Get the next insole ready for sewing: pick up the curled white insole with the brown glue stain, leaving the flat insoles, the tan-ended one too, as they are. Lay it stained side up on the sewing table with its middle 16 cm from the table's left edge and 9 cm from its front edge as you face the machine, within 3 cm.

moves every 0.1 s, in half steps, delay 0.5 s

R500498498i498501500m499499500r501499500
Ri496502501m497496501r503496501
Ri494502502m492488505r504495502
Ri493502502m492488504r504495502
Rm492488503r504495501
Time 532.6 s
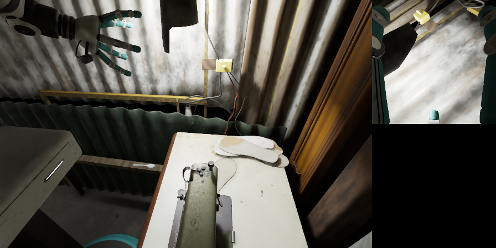C539 R453538402584541536457509590158t500410647i585472647m553573647r447573647l415472647e397449299

Ri496501501m491488503
Ri496501500m491488502r502497500
Rm491488501r502496500
Ri497501500m491488501r503496500
Ri496501500m491488500r503496500
Ri496501500m491488499r503496500
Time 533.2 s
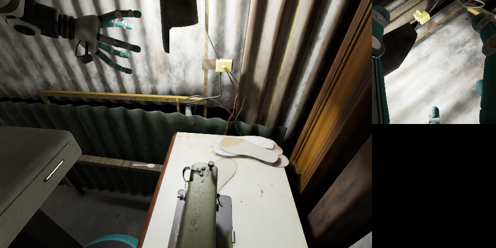C539 R453538402584541536457509590145t500410647i577475649m542558651r453565649l415472647e397449299

Ri496501500m491488499r503496500
Ri496502500m492489498r503496500
Ri496502499m492489497r503496499
Ri496502500m492489497
Ri496501499m492489496r502497499
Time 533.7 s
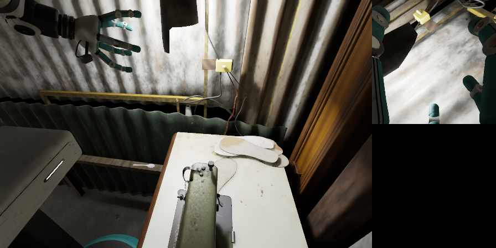C539 R453538402584541536457509590127t500410647i572476649m530542653r456560649l415472647e397449299

R502498494i496501499m492489495r503496499
Ri496501499m492490495r503496499
Ri496501499m492490494
Ri496501499m493490494
R500498498m493490493
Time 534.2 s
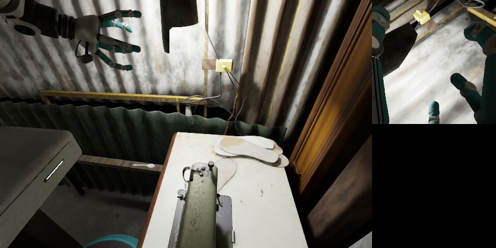C539 R453538402584541536457509590109t500410647i566479648m518525649r461554648l415472647e397449299

R500502498498500500500m493491493
R502520500490496498500m494491492
R504544504478490494500m494491492
R510570506466486491500m494492491
R518588506458484491500m494492491
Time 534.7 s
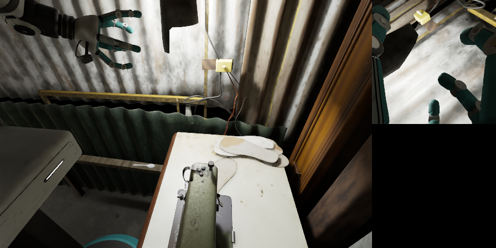C539 R453538402584541536457509590093t500410647i560481647m507510641r464550647l415472647e398449299

R528596501456484493500m494493491
R536598495458486495500m495493490
R544596489460490499500m495493490
R550592485464492503500m496494490
R556586479468496505500m496494489
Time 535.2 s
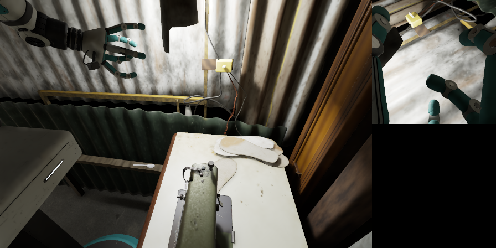C539 R455550403583544534451528583088t500410647i559481647m498497630r464550647l415472647e398451306

R561582475470498507500m496495489
R565578471474500509500m497496490
R567576469478502510500m498497492
R571572467480504512500m499499493
R573568465484506514500m500499495
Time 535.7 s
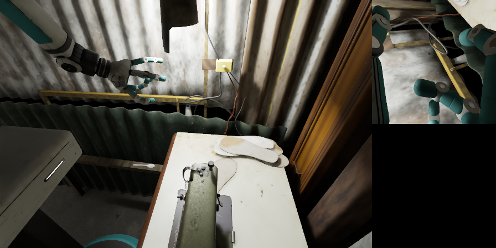C539 R467579400580555523444558559097t500410647i559481647m490486614r464550647l415472647e406462327

R575564463488510514500m500500495
R579560462490510514500m500500495
R583556464492512514500
R583552464496514514500m500500496
R583546466498516514500m501501496
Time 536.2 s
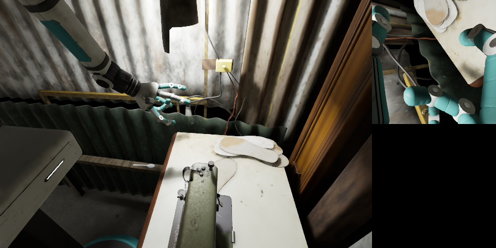C539 R484598393575565509439563548100t500410647i559481647m487482602r464550647l414472647e416470335

R577536470500516512500
R558524479502512508500
R538514487504508504500m500500499
R518504494
hold
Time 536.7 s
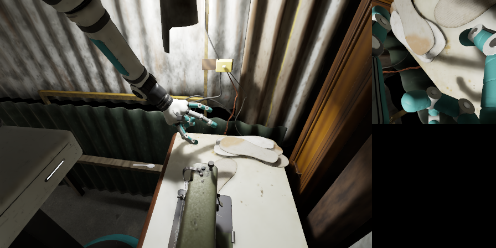C539 R506615383566575496437558551100t500410647i559481647m487482596r464550647l415472647e433480339

hold
hold
R498498498
R502498498500502500500
R518502502502506502500
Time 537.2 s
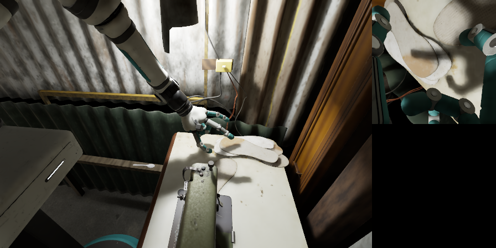C539 R518620379561579491438554557099t500410647i559481647m488483593r464550647l415472647e443487338

R538506509504512504500
R560510515508518506500
R578512520512522508500
R582512520516522510500
R576512516516518510500
R558508511514512508500
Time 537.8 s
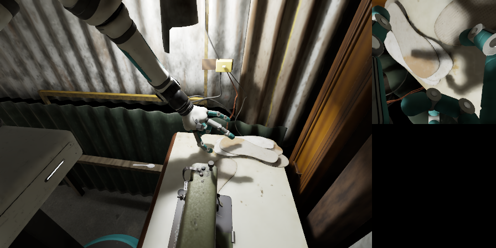C539 R519620379560579491439554558099t500410647i559481647m488483593r464550647l414472647e444488338

R538504509510508504500
R518498504
hold
hold
hold
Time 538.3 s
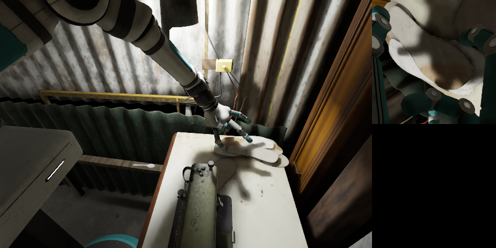C539 R539624384551585489447542574099t500410647i559481647m488483593r464550647l415472647e454501337

hold
hold
R496496500
hold
hold
R498500498
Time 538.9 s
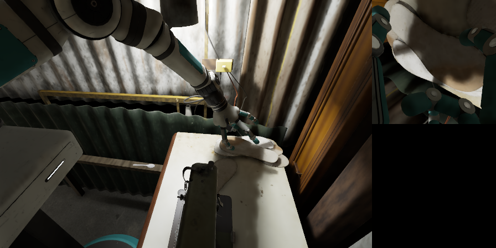C539 R544625385549586491449537577099t500410647i559481647m488483593r464550647l414472647e457504337

R502512500
R508526500502500500500
R510540500
R510542500
R506534500
R502522500
R498510498
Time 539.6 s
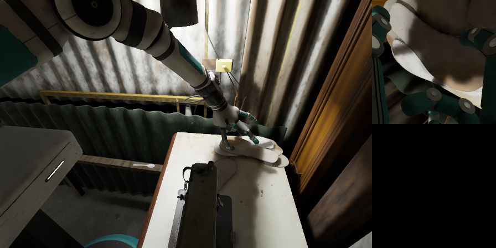C539 R544626386549586491449537577099t500410647i559481647m488483593r464550647l414472647e457506337

hold
hold
hold
Ri490503500r506491500
Ri488504500r507490500
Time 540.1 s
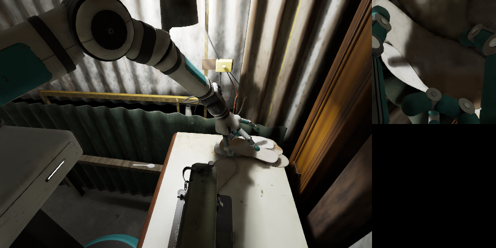C539 R547636386549587491449537578099t500410647i559481647m488483593r464550647l414472647e459514338

Ri489504500r507490500
Ri490504500r506491500
Ri490504499r507491499
Ri489504499r507492499
Ri488506498
hold
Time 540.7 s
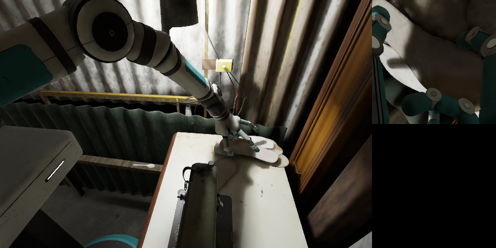C539 R546637386549587491449537578095t500410647i553483647m488483593r467545647l415472647e460515338

Ri489508498
Ri489510497
Ri489511497
hold
R498496500
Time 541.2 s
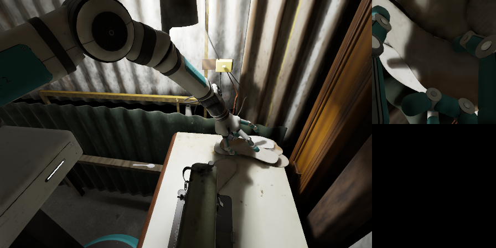C539 R546636386549587491449537578092t500410647i547483647m488483593r468540648l415472647e459515338

R498486498
R494470496
R486452490
R476438484
R472434479
R472438479
